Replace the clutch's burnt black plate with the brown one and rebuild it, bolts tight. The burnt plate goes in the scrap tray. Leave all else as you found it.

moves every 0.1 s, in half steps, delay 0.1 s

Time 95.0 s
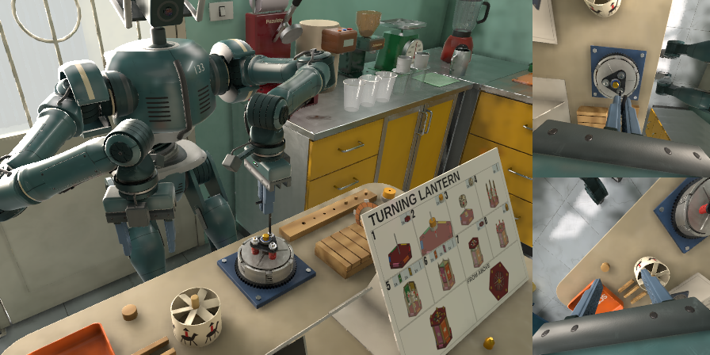C530 R448626395500600500599500511067e380601407 L503622424500600500434500575004e531568493

L510500498500378500500
L510500498502378500500
L510500500502378500500
L509500502501378498500
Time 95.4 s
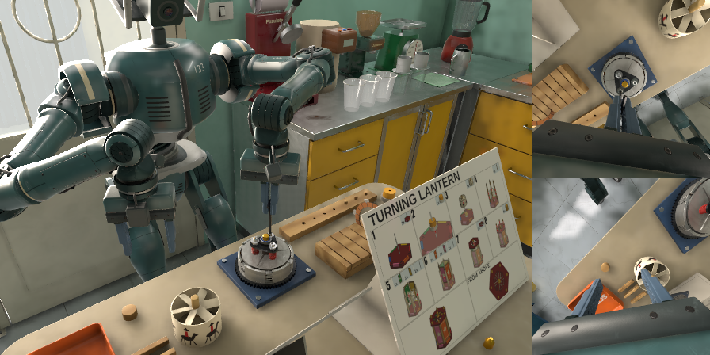C530 R448626395500600500599500511067e380601407 L504622424500600500400500496004e530567493

L509500504500378498500
L508500506500380498500e500478508
L506500509500378498500e500478506
L504500509501378498500e500484506
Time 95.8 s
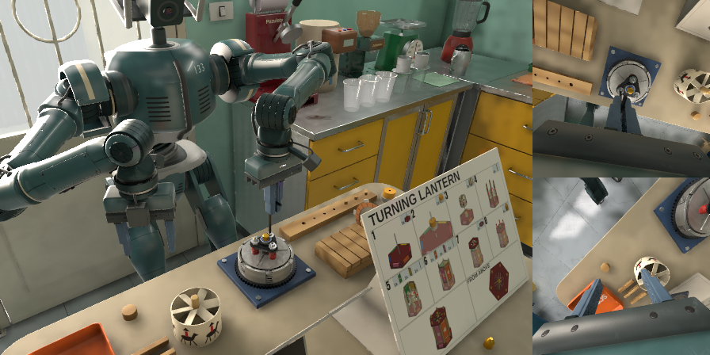C530 R448626395500600500599500511067e380601407 L506622425500600499440499420004e531563495

L504500509502378500500e500484506
L502500510502378500500
L500500510501378498500
L498500509501380498500
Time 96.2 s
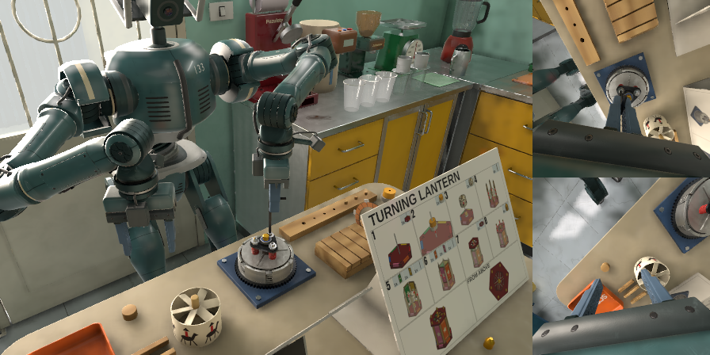C530 R448626395500600500599500511067e380601407 L506622427500600500525500403004e531559496

L498500509502390500500
L499494504500438500500
L500488502500496500500
L501486498500556500500
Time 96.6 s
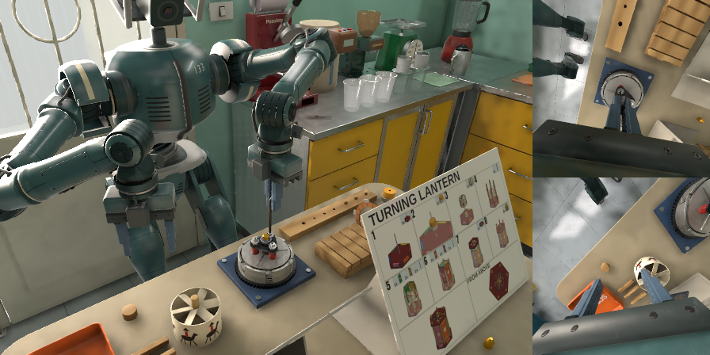C530 R448626395500600501599500511067e380601407 L506621427500600500565500424004e530557497

L502492493500598500500
L504500491500616500500
L501500489500620500500
L498500490500620500500
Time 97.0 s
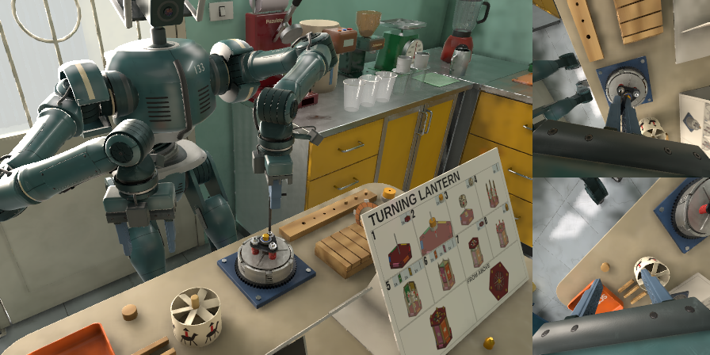C530 R448626395500600500599500511067e380601407 L507620426500600500493500400004e531561496

L496500493500620500500
L494502493500620500500
L494500493500618502500
L492500494500618502500
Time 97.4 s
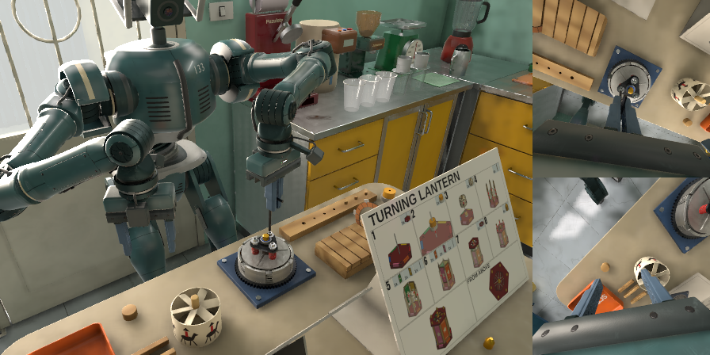C530 R448626395500600500599500511067e380601407 L506620424500600500419500441004e531565494

L493500496500620500500e497508495
L491500498500620500500
L490500500500620500500
L490500502500620502500
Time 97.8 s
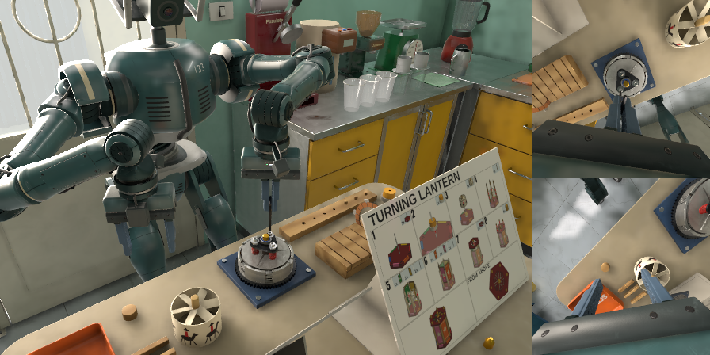C530 R448626395500600500599500511067e380601407 L504620424500600500403500525004e530567493

L493500506500620502500
L495500505500618502500
L496500507500618500500
L496500507500620500500
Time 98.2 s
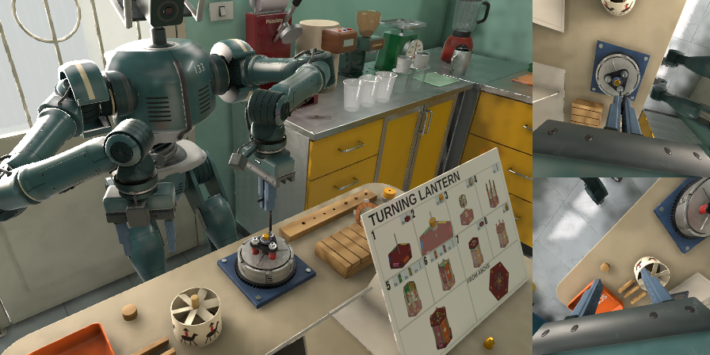C530 R448626395500600500599500511067e380601407 L502620425500600500457500590004e531569493

L498500509500620500500
L500500508500620502500e505502503
L502500508500620502500
L504500507500618500500
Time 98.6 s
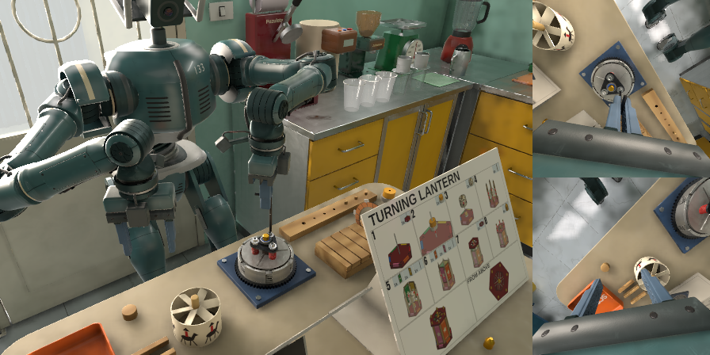C530 R448626395500600500599500511067e380601407 L502620427500600500542500591004e533570495

L504500507500618500500
L506500507500620500500
L507500504502612501500
L505502503502570500500
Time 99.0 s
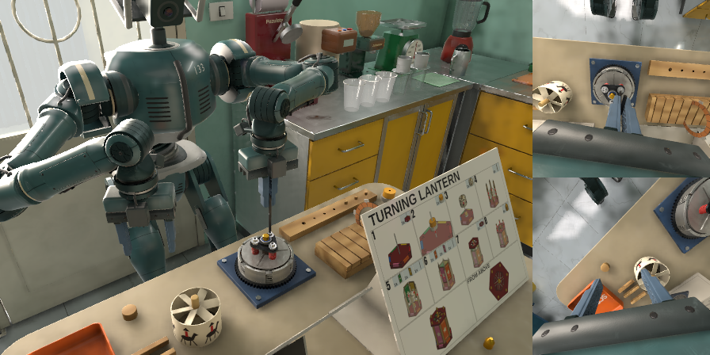C530 R448626395500600500599500511067e380601407 L504620428500600500596500528004e534572495

L502502500500528500500
L500504500
L500506500
L500508500
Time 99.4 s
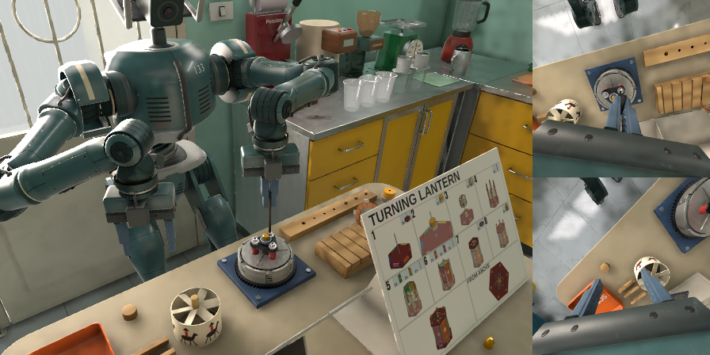C530 R448626395500600500599500511067e380601407 L504621428500600500599500516004e534573495

L500506500
hold
L500502500
hold
hold
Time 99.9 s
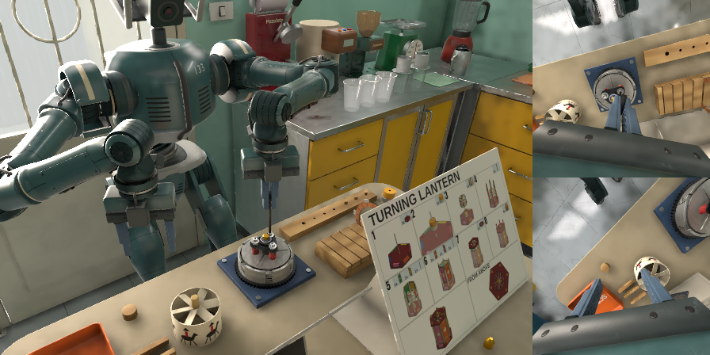C530 R448626395500600500599500511067e380601407 L504622428500600500599500516004e535574495

L496500499500450500500
L493500498500400500500
L493500496500380500500
L494500493500378500500
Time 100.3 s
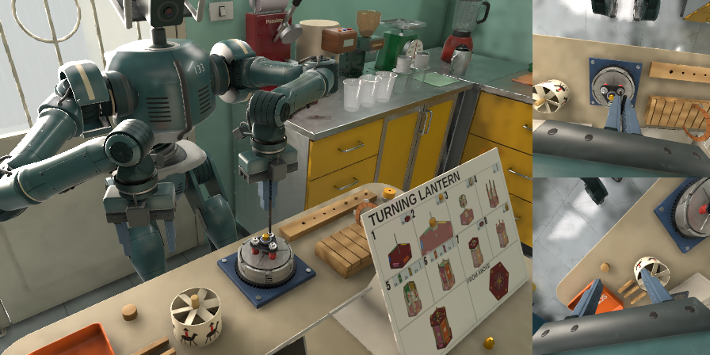C530 R448626395500600500599500511067e380601407 L503622428500600500574500567004e534573495

L496500493500378498500e490486492
L498500492500378498500e490482494
L500500492500378498500
L502500491500378500500
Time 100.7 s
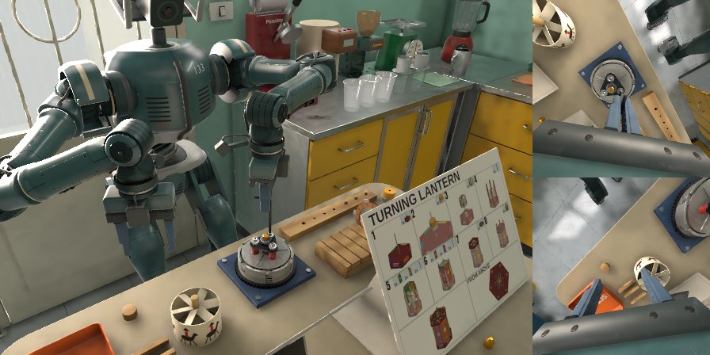C530 R448626395500600500599500511067e380601407 L502622426500600500494500600004e532570494

L504500493502378500500
L507500494501378498500
L507500496501378498500
L508500498500378498500
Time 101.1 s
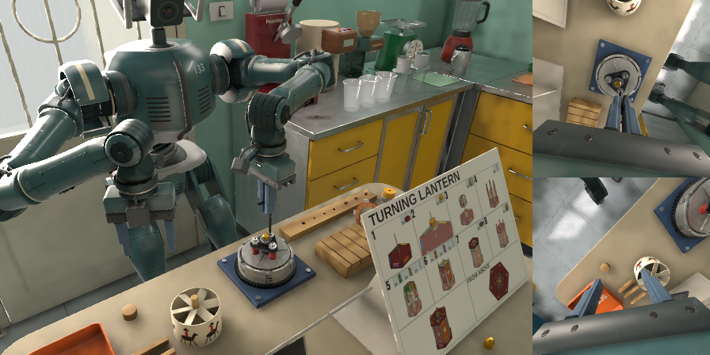C530 R448626395500600500599500511067e380601407 L503622424500600500419500558004e531569493

L510500500500378498500
L510500500502378500500
L509500502502378500500
L509500504500378498500e499482504
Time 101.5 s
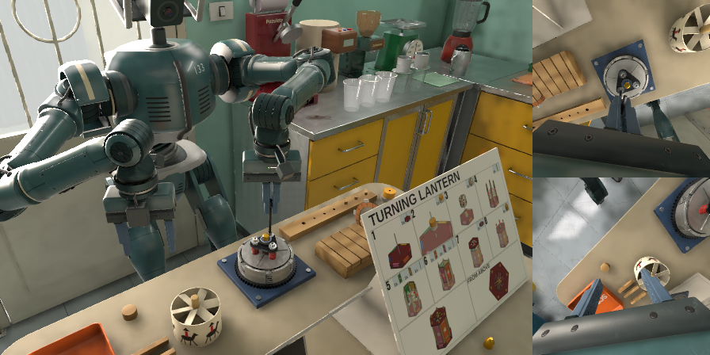C530 R448626395500600500599500511067e380601407 L505622424500600500404500473004e531567494

L508500506500378498500e502480510
L508500506501378498500e500482506
L506500509501378498500e499484504
L504500509501378498500e500484506
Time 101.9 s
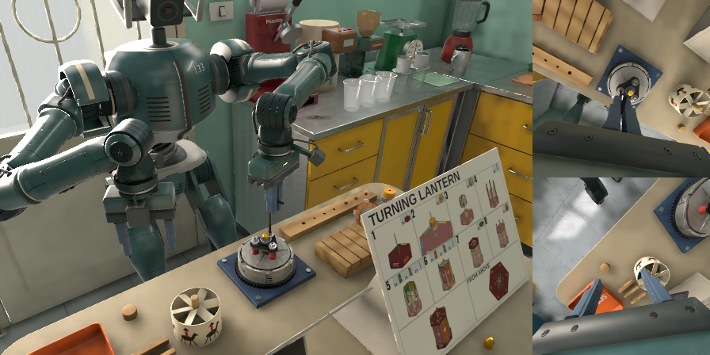C530 R448626395500600500599500511067e380601407 L506622425500600500460500408004e531563495

L502500510501378498500e498482507
L500500510502378500500e498480507
L498500509501378498500e493476506
L498500509501388498500e495482503
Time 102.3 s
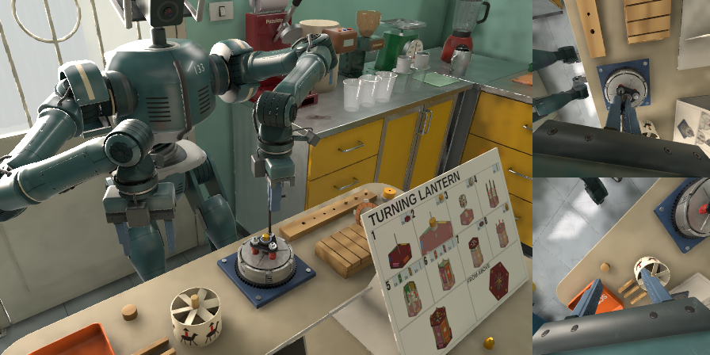C530 R448626395500600500599500511067e380601407 L506622427500600500547500412005e531559497

L497494505502438500500e497490503
L500488502500498500500
L503486497500556500500
L502492493500598500500
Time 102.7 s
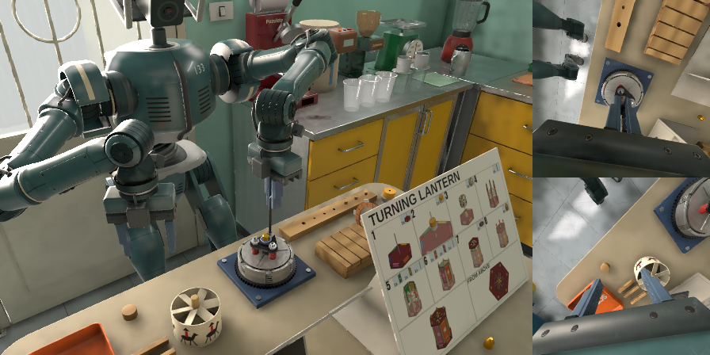C530 R448626395500600500599500511067e380601407 L506620427500600500555500417004e531558497

L502500491500616502500
L500502490500620502500
L500500492500620500500
L498500492500620500500
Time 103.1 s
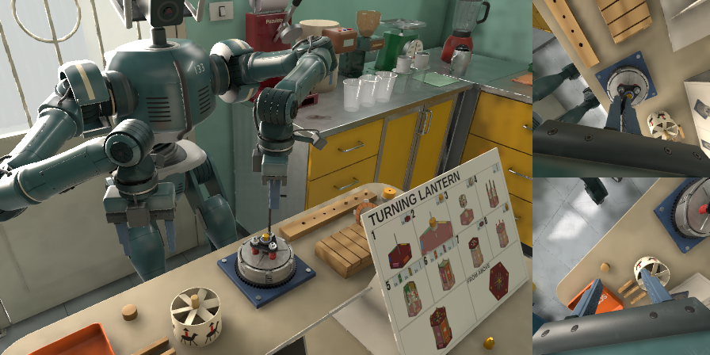C530 R448626395500600500599500511067e380601407 L506620426500600500472500404004e531563495

L494500493500618500500
L494500491500620500500
L492500494500620502500
L491500496500620502500
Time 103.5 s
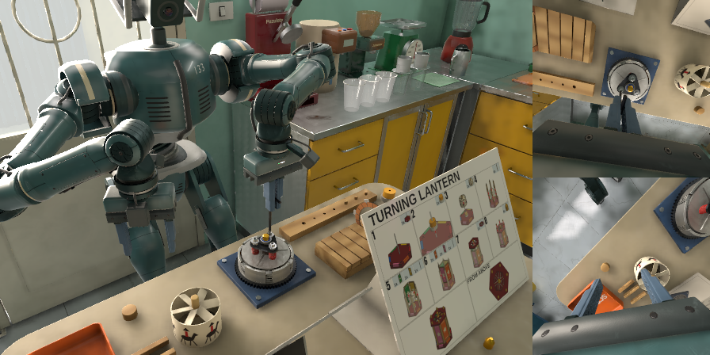C530 R448626395500600500599500511067e380601407 L505620424500600500409500460004e530566494

L492500500500620500500e500504498
L492500500500620500500
L492500502500620502500
L491500504500618502500
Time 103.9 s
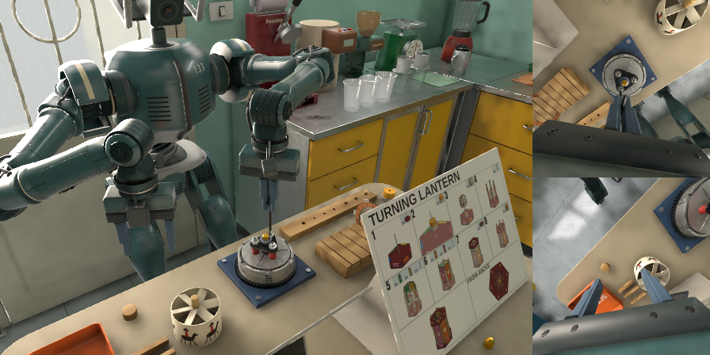C530 R448626395500600500599500511067e380601407 L503620424500600500411500545004e530568493

L493500506500618502500
L496500507500620502500
L498500507500620500500
L498500509500618500500
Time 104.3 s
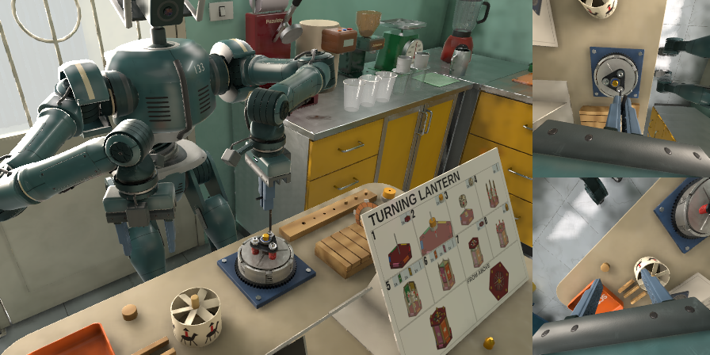C530 R448626395500600500599500511067e380601407 L502620425500600500477500597004e532570494

L498500509500618502500
L502500508500620502500
L504500507500620500500
L504500507500620500500
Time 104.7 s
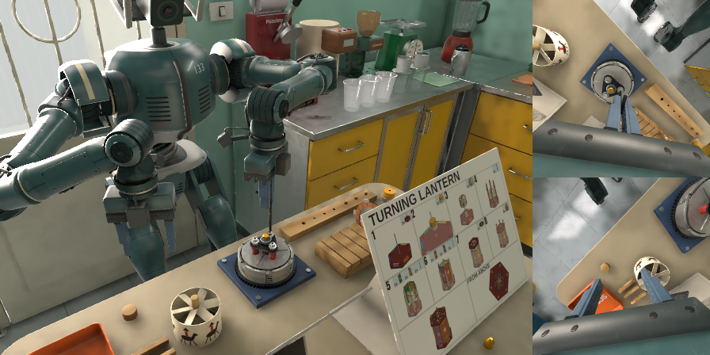C530 R448626395500600500599500511067e380601407 L503620427500600500559500580004e533572495

L506500507500620500500
L507500504500612500500
L505502503500570500500
L502504501502526500500
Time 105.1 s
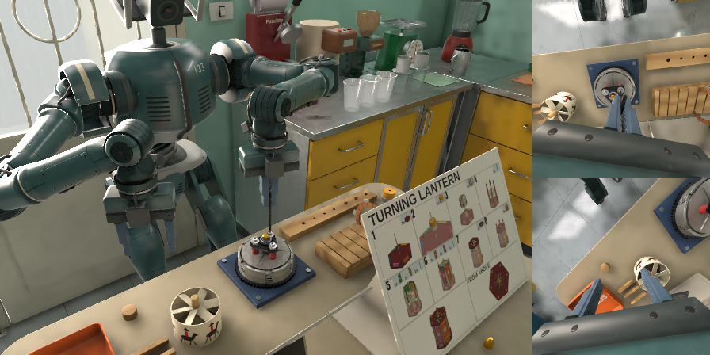C530 R448626395500600500599500511067e380601407 L504620428500600500598500520004e535574495

L500504500
L500506500
L500508500
L500508500
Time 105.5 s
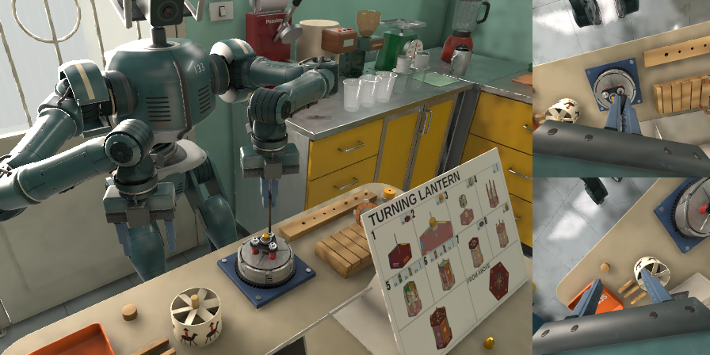C530 R448626395500600500599500511067e380601407 L504621428501600500598499518004e534574495

hold
hold
hold
L498500499500452500500e498492500
L493500498500402500500
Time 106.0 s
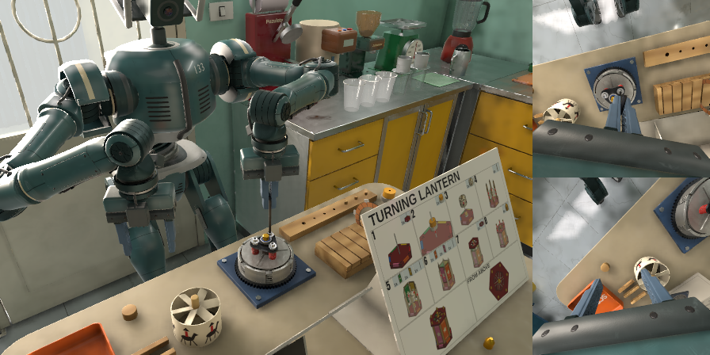C530 R448626395500600500599500511067e380601407 L504622428501600500598499521004e534574495

L493500496500380500500
L494500493500380500500
L496500493500380500500
L498500492500378498500
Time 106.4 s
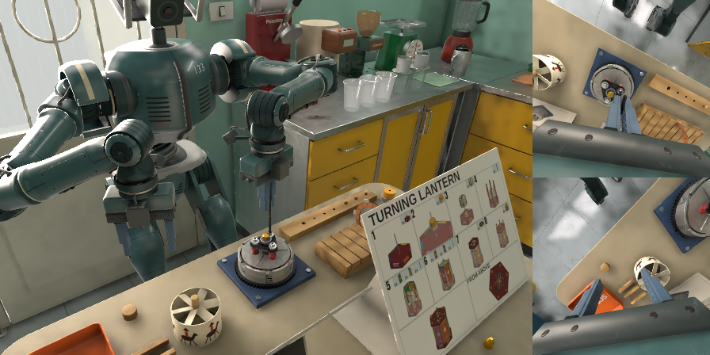C530 R448626395500600500599500511067e380601407 L502622427500600500548500588004e533572494

L500500492500378498500e493488498
L502500491500378498500e491484496
L504500493500378498500
L507500494502378500500
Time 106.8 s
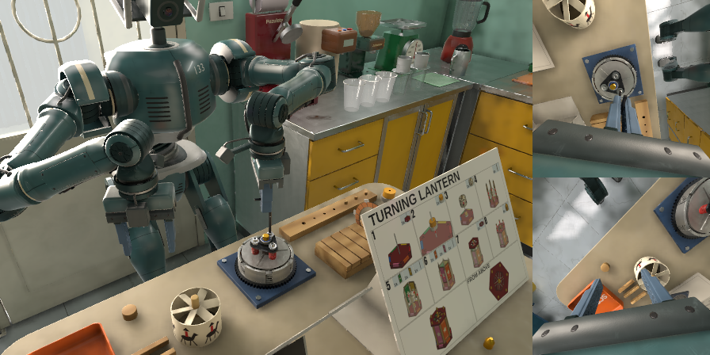C530 R448626395500600500599500511067e380601407 L502622425500600500462500592004e531570493

L509500496502378500500
L508500498501380498500
L508500498500380498500
L508500500500378498500
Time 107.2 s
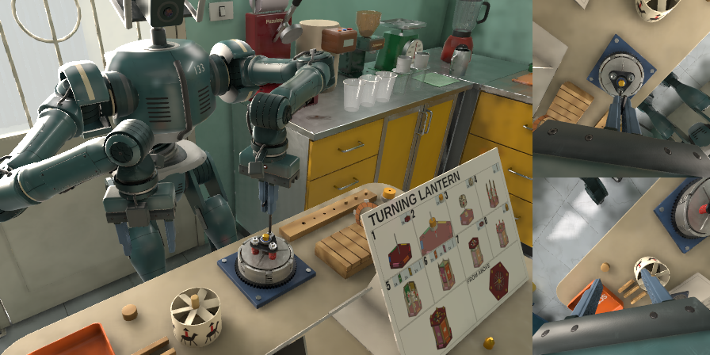C530 R448626395500600500599500511067e380601407 L504622424500600500404500529004e531568493

L511500501500378500500
L509500504500378500500
L508500506501378498500
L506500507501378498500e499482504
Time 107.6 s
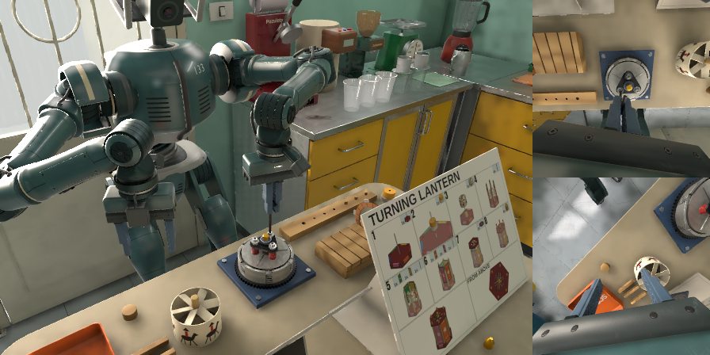C530 R448626395500600500599500511067e380601407 L506622424499600499418499443004e531566494

L506500509501380498500e500478506
L504500509502380500500e500480508
L502500510502378500500
L500500510501378498500
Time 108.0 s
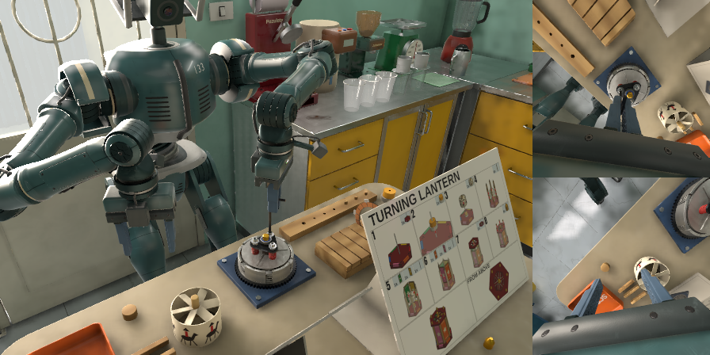C530 R448626395500600500599500511067e380601407 L506622426499600500491499400004e532562496

L499500511501378498500
L498500509501388498500
L499494504502438500500
L500488502502498500500
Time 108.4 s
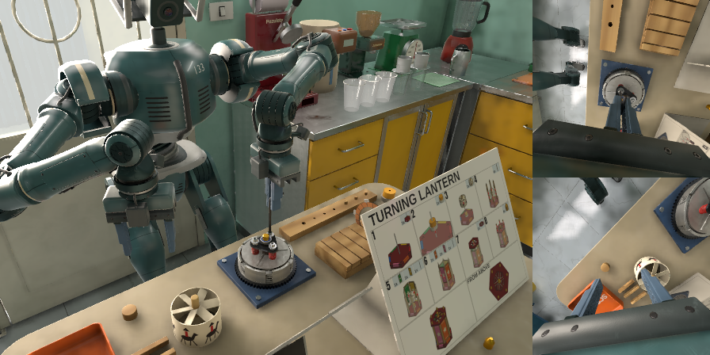C530 R448626395500600500599500511067e380601407 L506621427500600500567500426005e531559497

L501486498500558500500
L502492493500598500500
L504500491500616502500
L502502491500618502500
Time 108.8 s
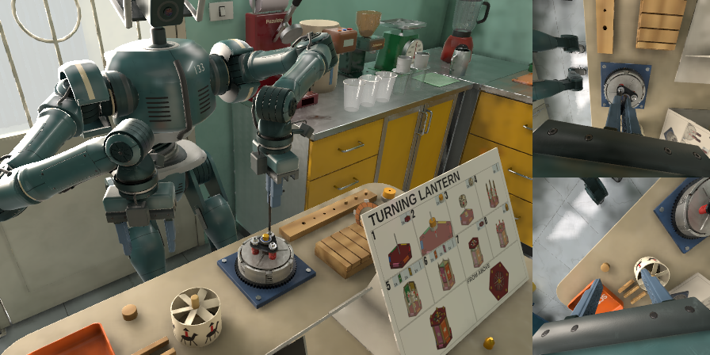C530 R448626395500600500599500511067e380601407 L506620427500600500525500403004e531561496

L500500492500618500500
L496500491500620500500
L494500491500620500500
L494500493500620502500
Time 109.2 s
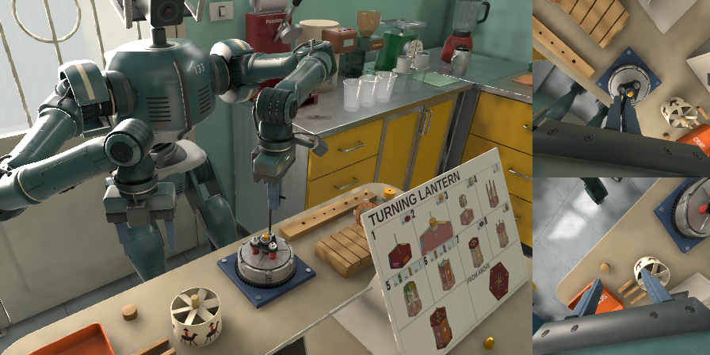C530 R448626395500600500599500511067e380601407 L506620425500600500442500418004e531565494

L493500496500620502500
L491500496500620502500
L491500498498620500500e500504498
L492500500498620500500
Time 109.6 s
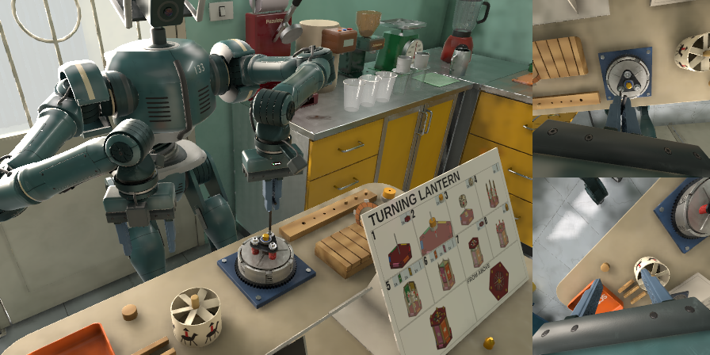C530 R448626395500600500599500511067e380601407 L505620424500600501400500492004e530567493

L492500502500618500500
L491500504502620501500
L491500506500620502500
L496500507500620502500
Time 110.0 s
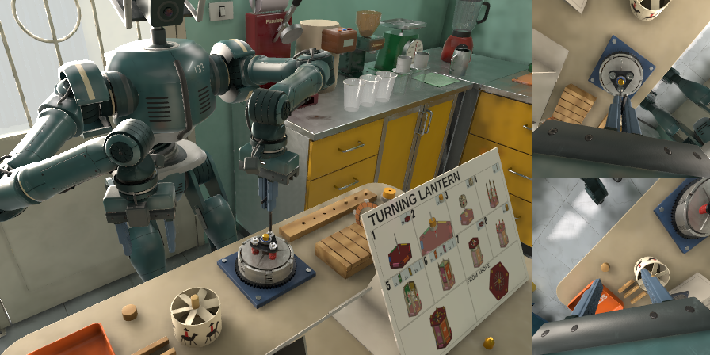C530 R448626395500600500599500511067e380601407 L503620424500600500431500572004e531569493

L498500509500618500500
L498500509500618500500
L500500508500620500500
L502500508500620502500
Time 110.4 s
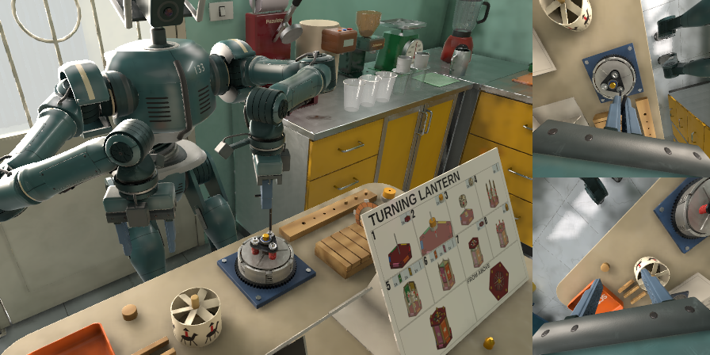C530 R448626395500600500599500511067e380601407 L502620426500600500510500599004e533571494

L502500508502620501500
L506500507500618500500
L507500504500620500500
L507500504500612500500
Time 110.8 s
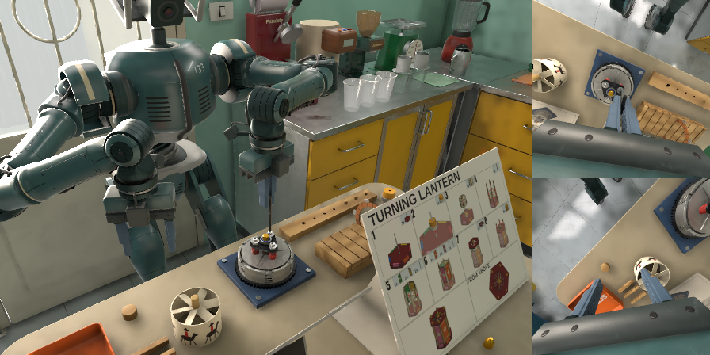C530 R448626395500600500599500511067e380601407 L503620428500600500583500556004e534573495

L503502503500570500500
L500502502500526500500
L500504500
L502506500e500498500
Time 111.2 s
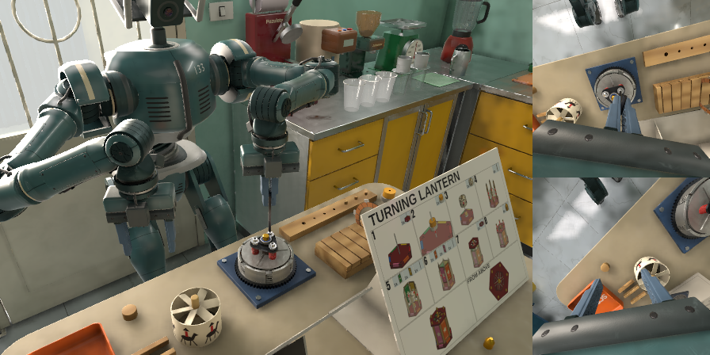C530 R448626395500600500599500511067e380601407 L504620428500600500599500517004e535574495

L500508500e500496500
L500506500500500500500
L500504500
hold
